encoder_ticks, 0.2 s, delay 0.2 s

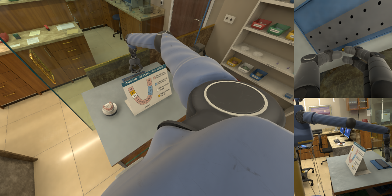R joints 76 43 -97 39 -72 2 39, 895 -682 918, -2 -6 -100, 65 76 -6, 1, tips 0 -13 159, 15 12 161, -15 9 159. Torso joints 916. Base. Head -45 52. Camera 112 -63 1724, 43 -43 -79, -71 -71 0
2916,2533,941,2496,1226,2076,2493,1,0,-13,159,15,12,161,-15,9,159,916,0,0,2048,1535,2639

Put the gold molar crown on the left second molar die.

2926,2542,944,2512,1215,2071,2498,0,0,-10,157,15,8,159,-15,8,159,916,0,0,2048,1536,2639
